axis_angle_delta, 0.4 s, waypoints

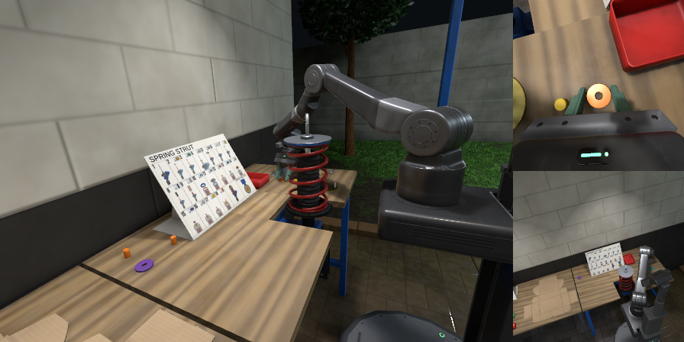R 617 -302 15, 8 49 -87, 99 -17 0, 47. Base. Camera 165 751 418, 47 -83 -30, -88 -47 -8

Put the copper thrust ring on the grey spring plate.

position: -0.9 0.8 3.9; rotation: -0.15 0.02 0.99 1.0; gripper: 3.7
base: 0.0 0.0 0.0
